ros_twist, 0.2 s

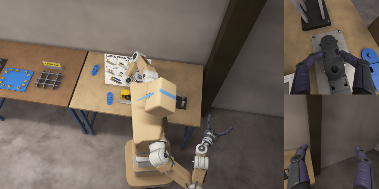R 424 -92 530, 67 74 -7, 75 -66 8, 126, tips 0 -74 146, 0 74 147. L 25 373 40, 57 -27 -77, -44 -90 -1, 44, tips 0 29 145, 0 -32 146. Base. Camera -87 -629 1895, 3 50 -87, 100 -8 -1

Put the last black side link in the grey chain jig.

right_twist: {linear: {x: 0.000, y: 0.000, z: 0.000}, angular: {x: 0.00, y: 0.00, z: 0.00}}
right_gripper: {position: 0.126}
right_thumb: {thumb_x: 0.000, thumb_y: 0.000, thumb_z: 0.000}
right_index: {index_x: 0.000, index_y: 0.000, index_z: 0.000}
left_twist: {linear: {x: 0.002, y: -0.003, z: -0.034}, angular: {x: -0.02, y: -0.06, z: 0.00}}
left_gripper: {position: 0.029}
left_thumb: {thumb_x: 0.000, thumb_y: 0.000, thumb_z: 0.000}
left_index: {index_x: 0.000, index_y: 0.000, index_z: 0.000}
cmd_vel: {linear: {x: 0.000, y: 0.000}, angular: {z: 0.00}}
